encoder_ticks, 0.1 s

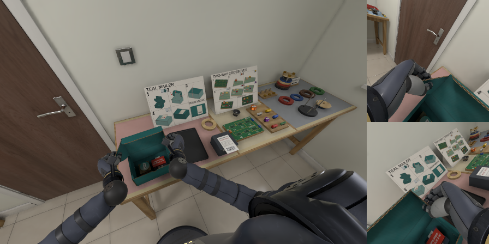R joints 5 19 -41 114 -39 -71 134, 532 -115 186, 77 40 -50, 46 -89 0, 0, tips 16 39 124, 20 55 125, 4 53 125, -12 58 121, -27 50 109. L joints 24 33 -64 114 -29 -80 152, 536 114 187, 75 -43 -50, -50 -86 0, 0, tips 15 -40 123, 21 -53 125, 4 -54 126, -12 -57 121, -28 -48 109. Torso joints 825. Base. Camera 124 -32 737, 63 -27 -72, -40 -92 0
2108,2265,1576,3348,1599,1246,3573,0,16,39,124,20,55,125,4,53,125,-12,58,121,-27,50,109,2325,2428,1315,3349,1717,1140,3779,0,15,-40,123,21,-53,125,4,-54,126,-12,-57,121,-28,-48,109,825,0,0,2048

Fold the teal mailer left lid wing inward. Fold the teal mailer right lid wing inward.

2109,2203,1558,3321,1537,1203,3586,0,16,50,120,20,47,122,4,48,123,-12,58,121,-28,51,109,2319,2363,1310,3323,1676,1081,3780,0,17,-50,120,20,-45,122,4,-47,123,-13,-56,121,-27,-51,110,825,0,0,2048
